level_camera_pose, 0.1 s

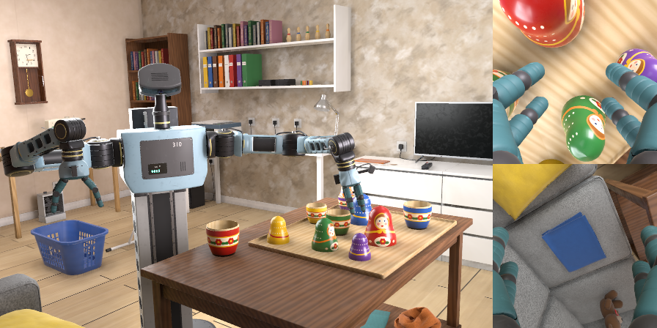R -513 344 1407, 0 100 0, 93 0 37, 112, tips 19 -66 131, 19 66 131, -19 66 131, -19 -66 131. L 358 434 1614, 22 97 -1, -8 1 -100, 52, tips 19 34 131, 19 -34 131, -19 -34 131, -19 34 131. Base. Camera 1339, -1 17 99, 100 3 0
R372586602500600500593500537112t500500500i500500500m500500500r500500500 L589609653522597499492501400052t500500500i500500500m500500500r500500500 B500500500

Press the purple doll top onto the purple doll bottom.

L587610636526596495480500402053
